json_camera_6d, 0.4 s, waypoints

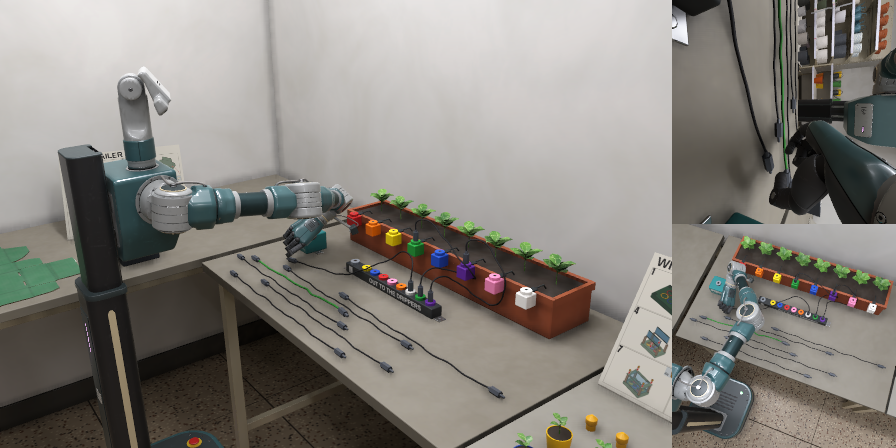R -139 90 2059, -58 62 52, -40 34 -85, 17, tips 17 25 106, 17 69 108, 7 44 74, -10 41 66, -22 39 60. Base. Camera 836, -4 -93 -35
{"arm": {"position": [-0.139, 0.090, 2.059], "rotation": [0.705, 0.707, -0.052, -0.403, 0.339, -0.850], "gripper": 0.017, "thumb": [0.017, 0.025, 0.106], "index": [0.017, 0.069, 0.108], "middle": [0.007, 0.044, 0.074], "ring": [-0.010, 0.041, 0.066], "little": [-0.022, 0.039, 0.060]}, "base": [0.000, 0.000, 0.000]}

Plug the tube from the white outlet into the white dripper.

{"arm": {"position": [-0.141, 0.120, 2.072], "rotation": [0.694, 0.717, -0.064, -0.411, 0.321, -0.853], "gripper": 0.017, "thumb": [0.017, 0.025, 0.106], "index": [0.017, 0.069, 0.108], "middle": [0.007, 0.044, 0.073], "ring": [-0.010, 0.041, 0.066], "little": [-0.021, 0.039, 0.059]}, "base": [0.000, 0.000, 0.000]}
